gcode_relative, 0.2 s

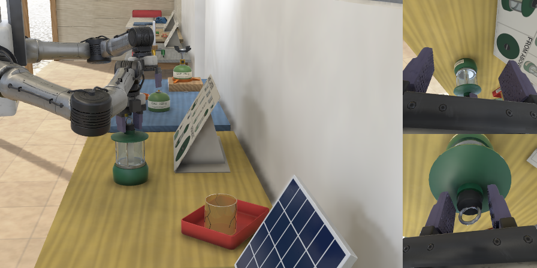R 430 -204 183, 0 0 -100, 92 40 0, 48. L 525 70 258, 4 -15 -99, 86 -49 11, 94. Base. Camera 231 -1813 643, 25 92 -29, 97 -26 1

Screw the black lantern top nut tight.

T1 G91 G1 X0.1 Y0.0 Z13.0 A0.0 B0.0 C0.0 S87.8
